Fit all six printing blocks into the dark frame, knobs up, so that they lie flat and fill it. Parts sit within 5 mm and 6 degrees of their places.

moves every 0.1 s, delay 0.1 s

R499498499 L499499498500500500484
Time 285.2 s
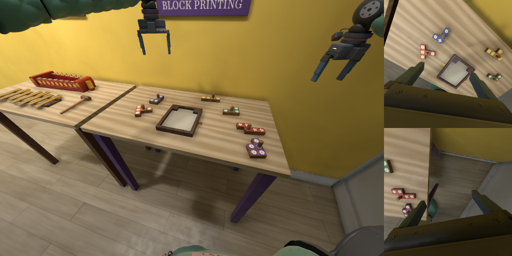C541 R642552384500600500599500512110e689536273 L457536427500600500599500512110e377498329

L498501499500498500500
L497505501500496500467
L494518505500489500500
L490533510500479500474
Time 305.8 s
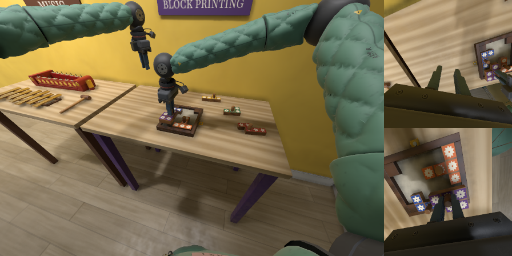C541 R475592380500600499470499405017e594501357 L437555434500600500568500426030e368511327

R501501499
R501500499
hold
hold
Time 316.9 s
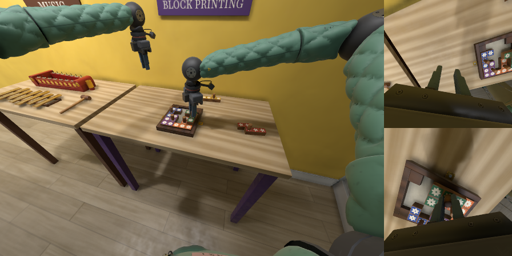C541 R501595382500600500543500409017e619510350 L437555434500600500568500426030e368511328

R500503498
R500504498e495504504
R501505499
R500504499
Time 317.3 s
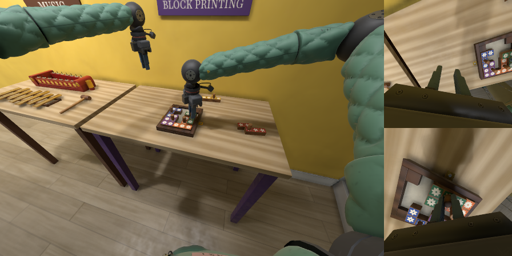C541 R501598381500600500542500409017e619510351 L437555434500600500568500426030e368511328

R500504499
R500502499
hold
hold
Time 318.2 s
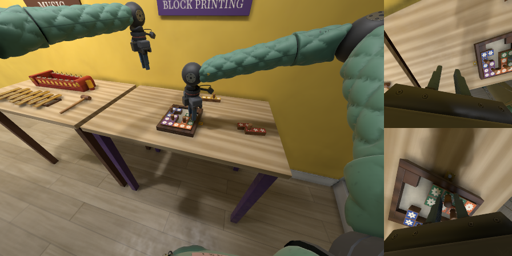C541 R501599381500600500542500409030e619511351 L437555434500600500568500426030e368511328

hold
R500496499
R500489499
R501481500500500500507
R501473501500501500500
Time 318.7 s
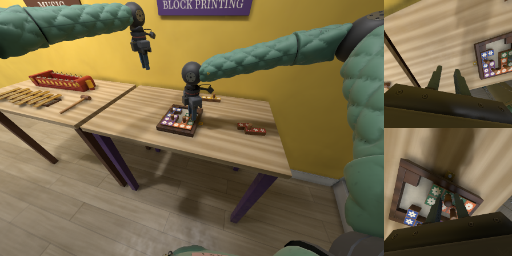C541 R501597381500600500542500409030e619509350 L437555434500600500568500426030e368511328

R505475507500505500513e500492497
R512485519500512500500
R520495534500519500500
R527499547500526500500
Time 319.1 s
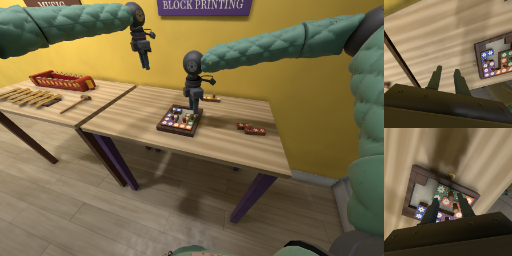C541 R504589387500600500531500405044e622507348 L437555434500600500568500426030e368511328

R532499554500530500500e503507501
R534498556501532500500e500505502
R533498555501532499500e497506504
R533498556501533499500e493508507
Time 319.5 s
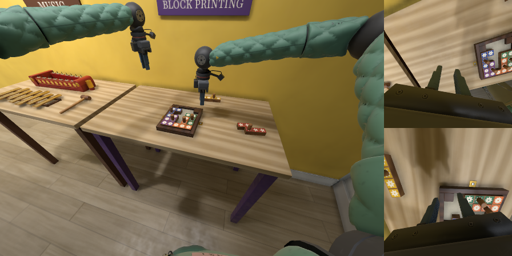C541 R517590410500600500488500401044e624508347 L437555434500600500568500426030e368511327

R533499557500533500500e490509509
R533498557501532500500
R530499551501529499500
R523499539501523499500
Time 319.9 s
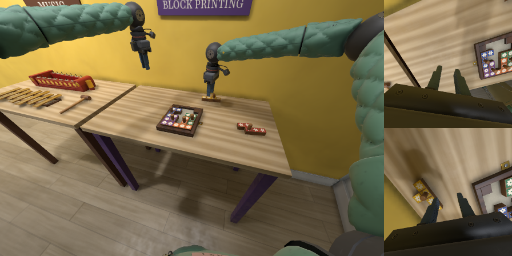C541 R531589434500600499445499417044e622510349 L437555434500600500568500426030e368511327

R516499527501516500500
R508499514501508500500
R502502504501503500500
R499507499
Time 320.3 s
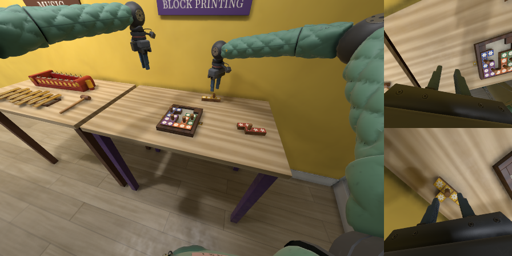C541 R537590444500600500429499429044e621512350 L437555434500600500568500426030e368511327

R499509499
R500505499
hold
hold
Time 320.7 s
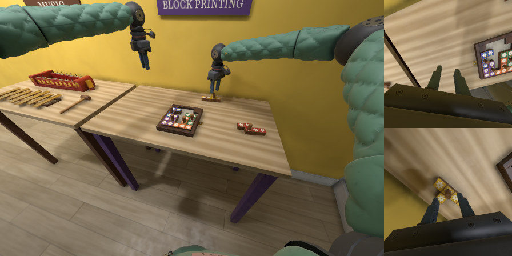C541 R537593444500600500429500429044e621513350 L437555434500600500568500426030e368511327

hold
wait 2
R498498499
hold
hold
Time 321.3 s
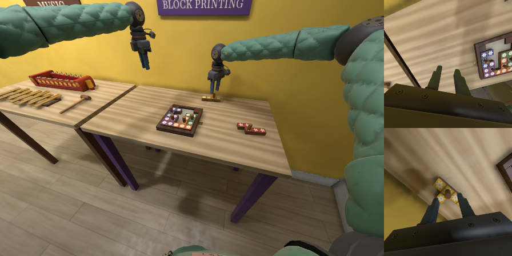C541 R536593444500600500429500429044e621513351 L437555434500600500568500426030e368511327

hold
R500504499
R500511499e490508508
R500517499
R499518499500500500492
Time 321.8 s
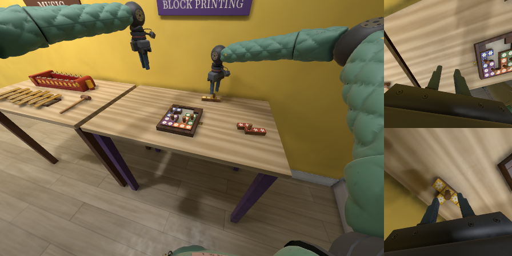C541 R536596444500600500429500429044e620514351 L437555434500600500568500426030e368511327

R500516499
R500511499500500500460
hold
hold
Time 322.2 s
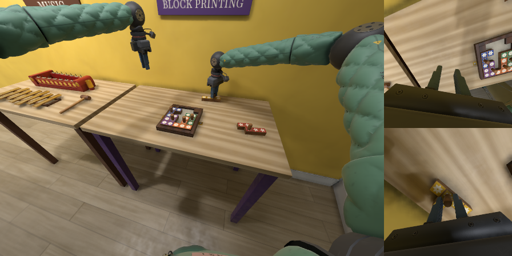C541 R536602444500600500429500429017e620516352 L437555434500600500568500426030e368511327

hold
R499499498
R497494495500498500500
R492486491500494500500
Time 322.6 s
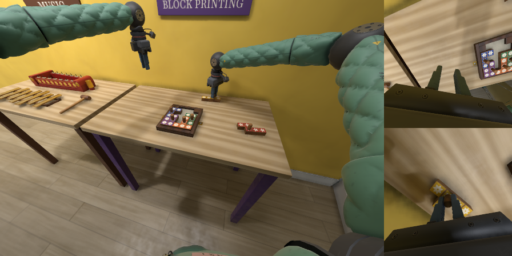C541 R536602443500600500430500429017e620516352 L437555434500600500568500426030e368511327

R482468481500485500500
R470455469500475500500
R460455459500467500500e489484500
R455465454500463500500e485487503
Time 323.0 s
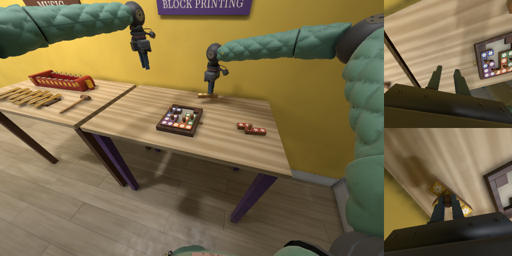C541 R525588432500600500456500410017e620509350 L437555434500600500568500426030e368511327

R452479452500460500500e483494506
R454493452499461500500e482502510
R454499452499461500500e480505512
R454499453500461500500e479505512
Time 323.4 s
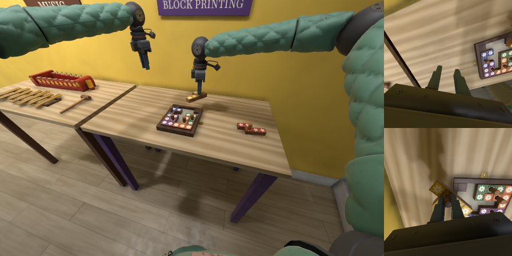C541 R506583412500600500513500401017e615506351 L437555434500600500568500426030e368511327

R456499453500462500500e476506513
R461498458499466500500e476505512
R470499468499474500500
R482502481500484501500
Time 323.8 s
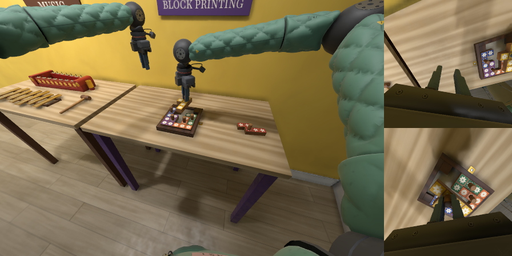C541 R490583395501600500558499418017e607506354 L437555434500600500568500426030e368511328

R491512490500493501500
R498521496
R501521499500500500500
R501515500
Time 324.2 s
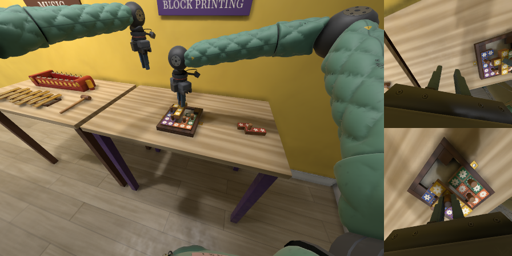C541 R487590393500600500563500422017e606510356 L437555434500600500568500426030e368511327

R501508499
hold
R501500499
hold
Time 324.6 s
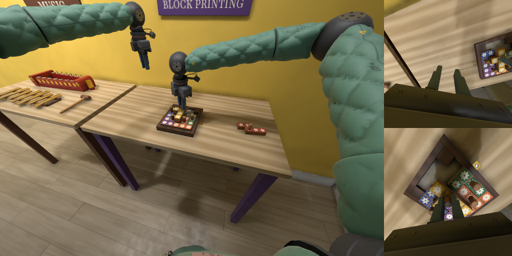C541 R487593393500600500563500422017e606511357 L437555434500600500568500426030e368511327

hold
R500498499
hold
R500499499
R500501500
R500503500
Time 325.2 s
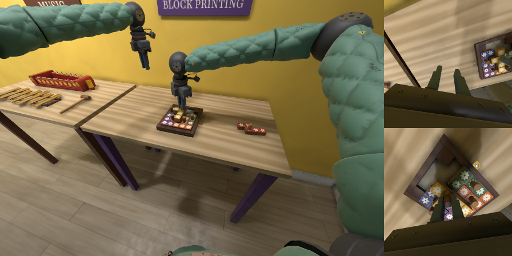C541 R487593393500600500563500422017e606511357 L437555434500600500568500426030e368511327

R501504499
R501505499
R501506499
R501498499
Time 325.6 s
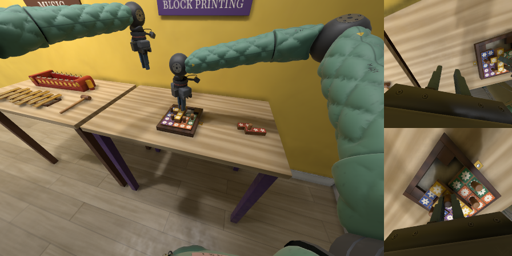C541 R487594394499600500563500422017e606512357 L437555434500600500568500426030e368511328

hold
hold
hold
hold
